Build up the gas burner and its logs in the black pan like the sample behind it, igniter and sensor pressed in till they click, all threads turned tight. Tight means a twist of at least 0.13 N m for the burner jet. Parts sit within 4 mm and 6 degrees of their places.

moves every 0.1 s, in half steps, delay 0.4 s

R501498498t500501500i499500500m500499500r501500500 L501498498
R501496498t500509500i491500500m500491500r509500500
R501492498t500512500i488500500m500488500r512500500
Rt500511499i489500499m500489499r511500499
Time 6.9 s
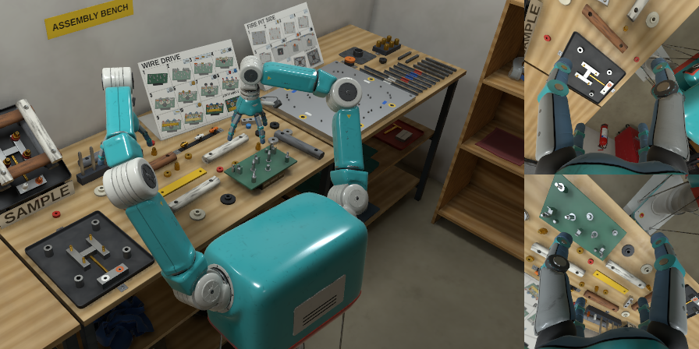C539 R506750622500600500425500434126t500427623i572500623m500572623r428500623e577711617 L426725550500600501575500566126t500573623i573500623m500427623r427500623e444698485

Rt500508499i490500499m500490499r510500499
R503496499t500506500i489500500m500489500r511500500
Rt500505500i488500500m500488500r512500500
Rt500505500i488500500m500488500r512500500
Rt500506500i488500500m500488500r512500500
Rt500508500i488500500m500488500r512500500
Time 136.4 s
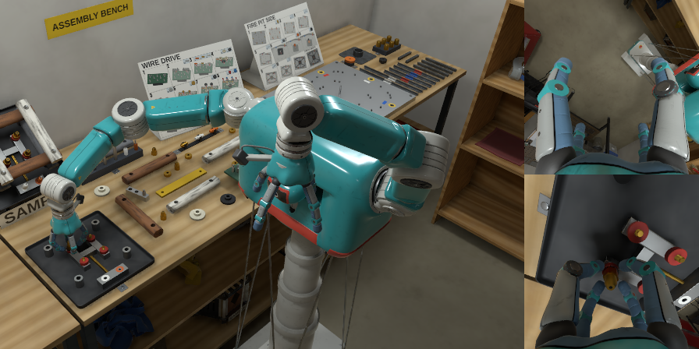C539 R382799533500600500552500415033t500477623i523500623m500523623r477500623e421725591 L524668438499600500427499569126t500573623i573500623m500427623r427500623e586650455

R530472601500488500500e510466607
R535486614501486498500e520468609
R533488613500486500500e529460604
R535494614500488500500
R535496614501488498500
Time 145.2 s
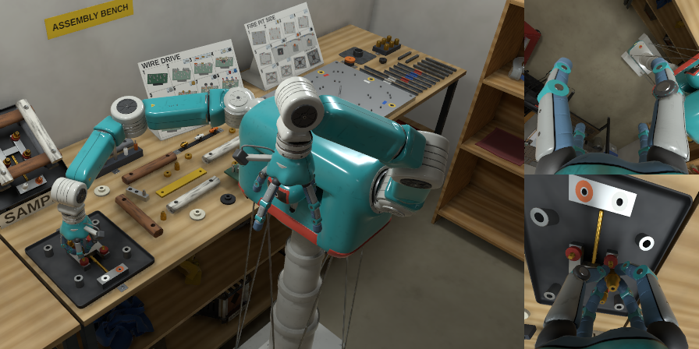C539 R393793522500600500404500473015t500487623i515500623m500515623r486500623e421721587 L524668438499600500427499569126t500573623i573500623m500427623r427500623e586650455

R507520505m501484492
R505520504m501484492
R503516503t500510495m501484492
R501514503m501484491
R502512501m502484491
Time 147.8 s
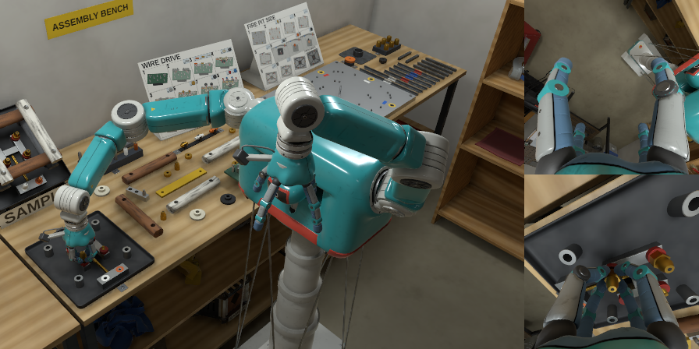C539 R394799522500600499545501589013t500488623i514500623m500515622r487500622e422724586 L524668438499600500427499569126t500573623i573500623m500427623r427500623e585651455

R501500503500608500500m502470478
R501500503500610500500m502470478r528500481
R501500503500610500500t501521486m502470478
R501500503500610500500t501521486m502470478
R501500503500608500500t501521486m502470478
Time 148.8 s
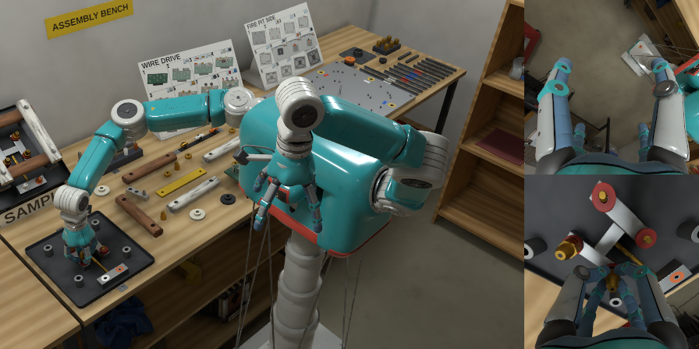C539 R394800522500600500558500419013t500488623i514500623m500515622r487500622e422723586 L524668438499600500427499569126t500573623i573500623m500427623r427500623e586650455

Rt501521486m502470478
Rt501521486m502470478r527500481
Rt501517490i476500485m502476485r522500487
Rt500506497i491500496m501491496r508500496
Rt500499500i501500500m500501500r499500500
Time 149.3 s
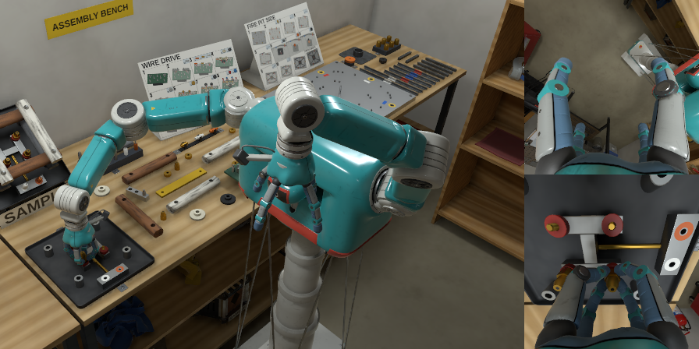C539 R394800523500600500502500400013t500488623i514500623m500515622r487500622e422723586 L524668438499600500427499569126t500573623i573500623m500427623r427500623e586650455

Rt500498500i502500500m500502500r498500500
Rt500497500i503500500m500503500r497500500
Rt500496500i503500500m500503500r496500500
Rt500494500i505500500m500505500r495500500
R502496501
Ri502500500m500501500r497500500
hold
R502496501500492500500
R503496499500454500500
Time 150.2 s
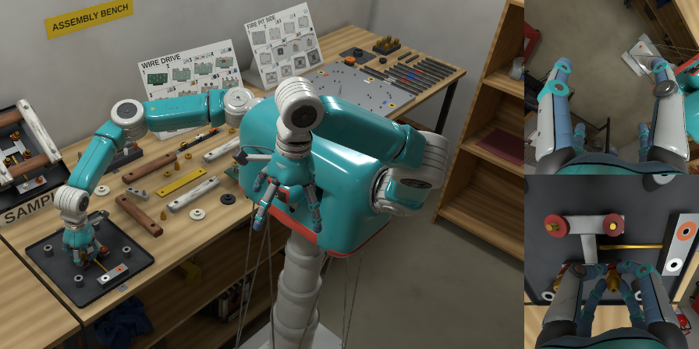C539 R394800523500600500502500400024t500482623i519500623m500520623r482500623e422723586 L524668438499600500427499569126t500573623i573500623m500427623r427500623e586650455

R503496499500416500500
R503496499501398498500
R503496499501394498500e501496494
R502496501500394500500
R500496500500394500500
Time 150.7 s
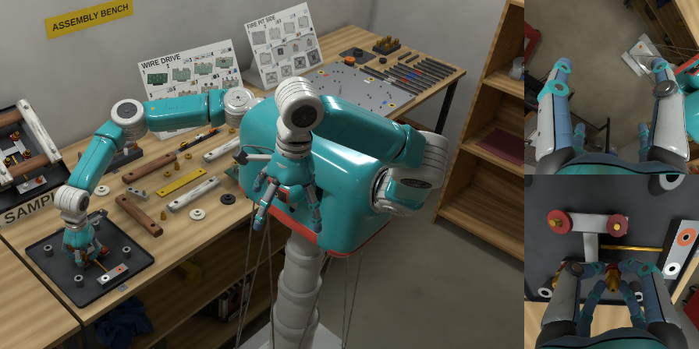C539 R394800522500600500517500402028t500479623i522500623m500521623r479500623e422723586 L524668438499600500427499569126t500573623i573500623m500427623r427500623e586650455

R501498503500394500500
R501498503498394499500
R501496503500394500500
R502496501500394500500
R501496498500394500500
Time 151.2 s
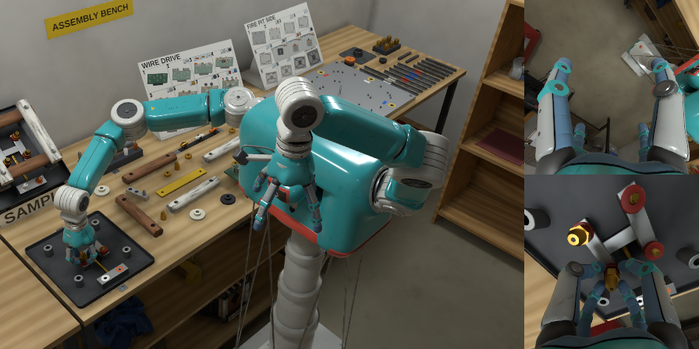C539 R394800522500600500592500460028t500479623i522500623m500521623r479500623e422723585 L524668438499600500427499569126t500573623i573500623m500427623r427500623e586650455

R500496500500394500500
R502496501500394500500
R501496503500394500500
R501496503500394500500
R501496503500394500500
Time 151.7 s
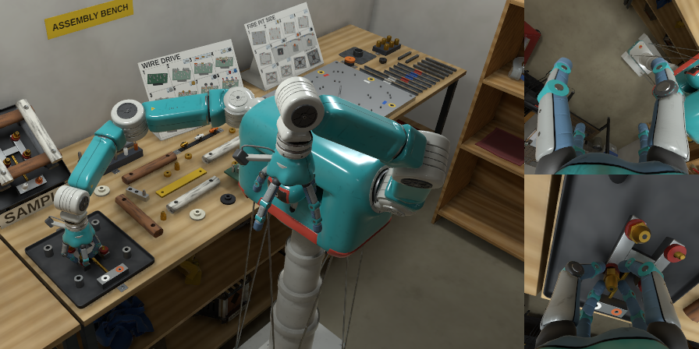C539 R394800522500600500583500556028t500479623i522500623m500521623r479500623e422724586 L524668438499600500427499569126t500573623i573500623m500427623r427500623e586650455

R502496501500396500500
R502496501500396500500
R502498501501394498500
R502498501501394498500
R502496501500396500500
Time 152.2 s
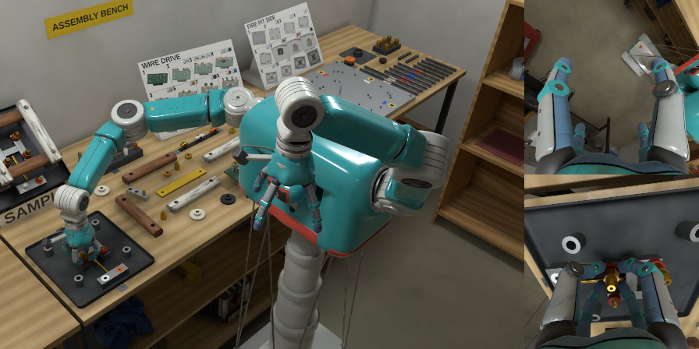C539 R394799522500600500496500600028t500479623i522500623m500521623r479500623e422724586 L524668438499600500427499569126t500573623i573500623m500427623r427500623e586650455

R501496503500394500500
R499496502500394500500
R500496500498394499500
R502496501500396500500
R501496503500402500500
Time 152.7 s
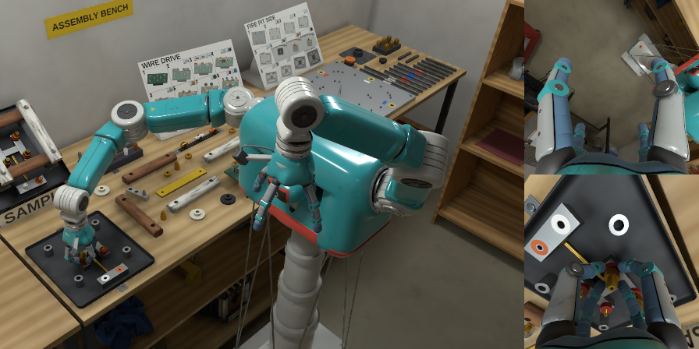C539 R394799522500600500414500550028t500479623i522500623m500521623r479500623e422724586 L524668438499600500427499569126t500573623i573500623m500427623r427500623e586650455

R502496501500438500500
R502498501
R502498501500496500500
hold
hold
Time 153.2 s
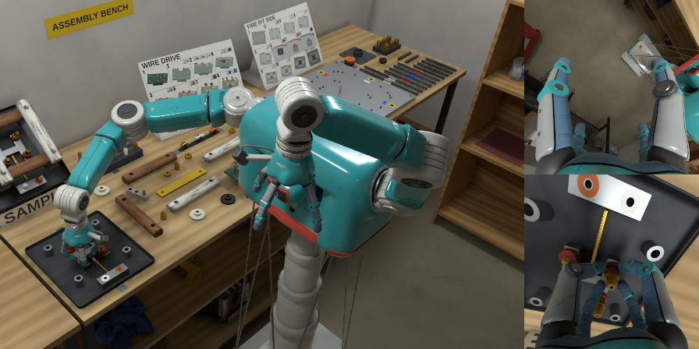C539 R394799522500600500410500456028t500479623i522500623m500521623r479500623e422724586 L524668438499600500427499569126t500573623i573500623m500427623r427500623e586650455

hold
hold
hold
R504496502
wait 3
Rt500505500i495500500m500496500r504500500
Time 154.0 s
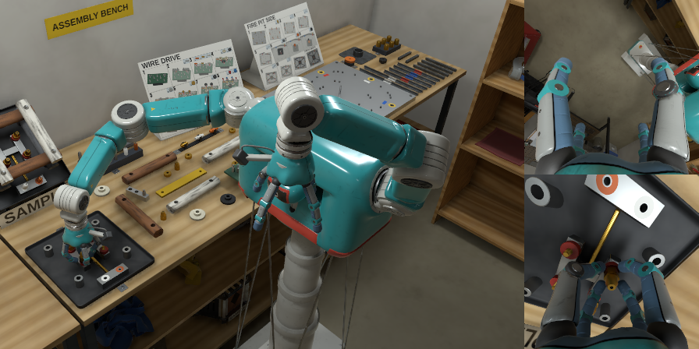C539 R394799522500600500415500447028t500479623i522500623m500521623r479500623e422725586 L524668438499600500427499569126t500573623i573500623m500427623r427500623e586650455

hold
Rt500505500i494500500m500495500
Rt500505500i494500499m500495500r504500500
Rt500505500i494500499m500495500r504500500
Rt500500499i499500500m500500499r504500501
Rt500504498i494500497m500493497r505500498
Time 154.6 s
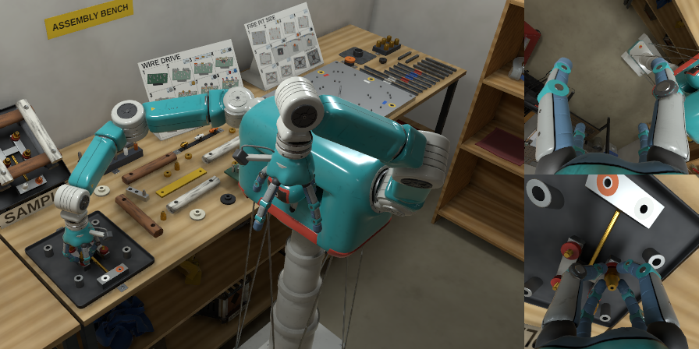C539 R394799522500600500415500447021t500483623i518500623m500518623r482500623e422724587 L524668438499600500427499569126t500573623i573500623m500427623r427500623e586650455

Rt500513493i482500490m500481490r517500490
Rt500520488i472500481m500471482r526500482
Rt500521486i470500478m500470479r528500479
R501496503500524500500t500515491i477500486m500477486r521500487
R499496502500568500500i479500487m500478487r520500488
R499496502500596500500
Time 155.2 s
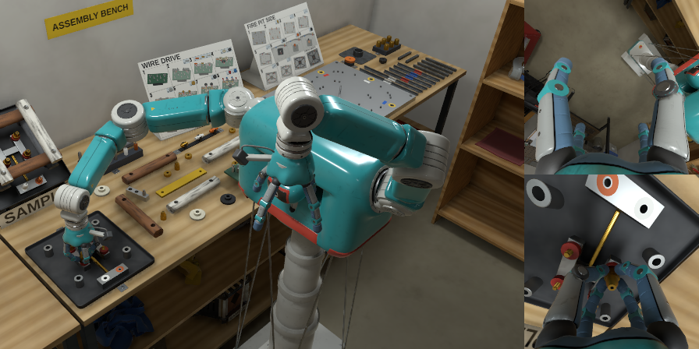C539 R394799522500600500415500447015t500487623i514500623m500515623r486500623e422724587 L524668438499600500427499569126t500573623i573500623m500427623r427500623e586650455

R501496503500604500500t500516491i477500486m500477486r521500487e499492497
R501496503500606500500t500518489i474500483m500474483r524500484
R501496503499606502500t500520487i472500480m500472480r526500481
R501496503499606502500t500521487i471500479m500471479r527500480
R501496503500608500500
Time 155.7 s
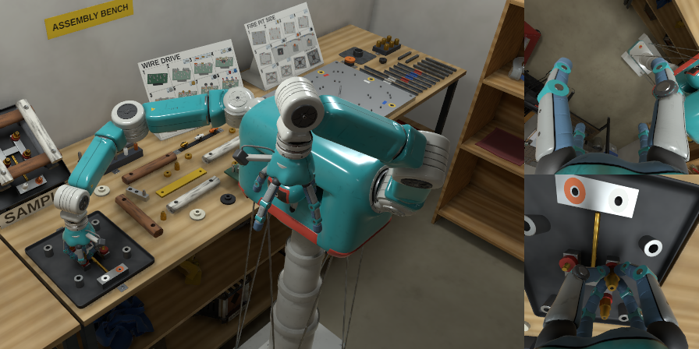C539 R394799522500600500401500488014t500487622i514500623m500515623r486500622e422725586 L524668438499600500427499569126t500573623i573500623m500427623r427500623e586650455

R501496503500606500500
R503496503500604500500
R503496503500606500500
R503496503500606500500
R503496503500606500500
